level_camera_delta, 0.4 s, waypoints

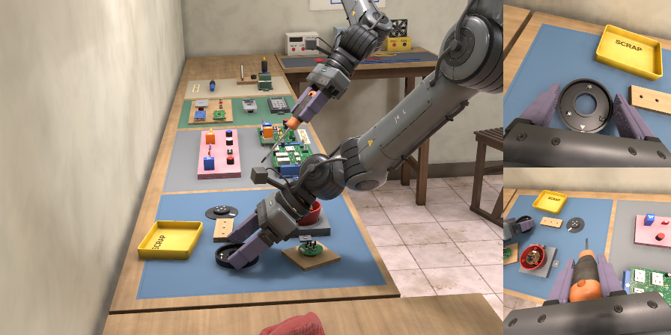R 101 357 1366, -65 71 -27, -38 0 92, 33. L -47 522 1025, -77 64 -3, -5 0 100, 82. Base. Camera 544, -1 33 94, 100 4 0

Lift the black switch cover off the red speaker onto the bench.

R499499501500500500487 L500500500499501499510 B500501500
